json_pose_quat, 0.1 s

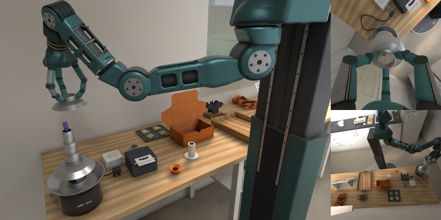R 589 -260 1199, 0 0 -100, -32 95 0, 45, tips 0 -31 152, 28 16 152, -26 15 152. Base. Camera 548 474 1387, -35 -86 -36, -92 39 -3
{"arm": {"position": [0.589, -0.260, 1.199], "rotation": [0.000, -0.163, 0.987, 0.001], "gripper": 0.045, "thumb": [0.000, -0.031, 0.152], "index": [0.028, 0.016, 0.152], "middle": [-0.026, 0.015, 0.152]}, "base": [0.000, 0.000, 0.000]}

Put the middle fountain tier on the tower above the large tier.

{"arm": {"position": [0.591, -0.259, 1.196], "gripper": 0.031, "thumb": [0.000, -0.020, 0.148], "index": [0.015, 0.006, 0.146], "middle": [-0.013, 0.009, 0.147]}}
